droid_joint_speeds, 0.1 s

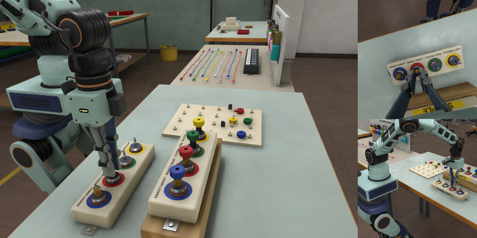R joints 87 47 61 105 -48 59 -6, 386 -327 939, 0 0 -100, -1 100 0, 13. Torso joints 369. Base. Camera 661 -720 1277, -26 85 -46, 96 27 -3

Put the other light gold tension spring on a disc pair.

[-0.02, 0.02, -0.03, 0.01, -0.02, -0.03, 0.02, 0.92, 0.000, 0.000, 0.000, 0.00]
